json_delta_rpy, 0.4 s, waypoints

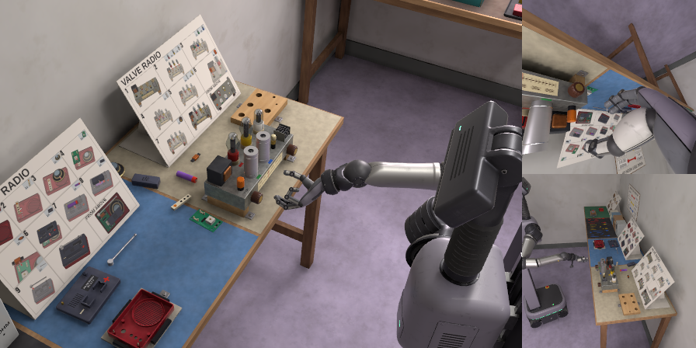R 410 -404 147, 95 -32 0, 21 62 -75, 55, tips 12 5 105, 20 74 105, 5 73 105, -8 34 55. Base. Camera 304 691 1289, 11 -70 -71, -99 -16 1

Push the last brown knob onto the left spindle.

{"done": true}
